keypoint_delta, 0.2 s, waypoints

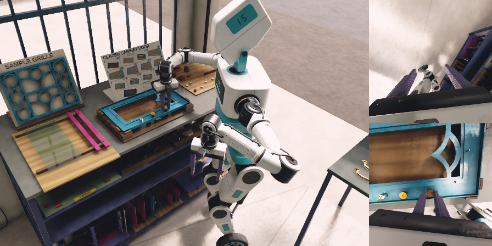R -63 1045 1483, 0 100 0, 90 0 44, 23. L 126 954 890, 0 100 0, -96 0 26, 95. Base. Camera 1123, 3 61 79, 100 -4 0

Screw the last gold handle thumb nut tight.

R500500501503500510499500489 L500500500 B500500500
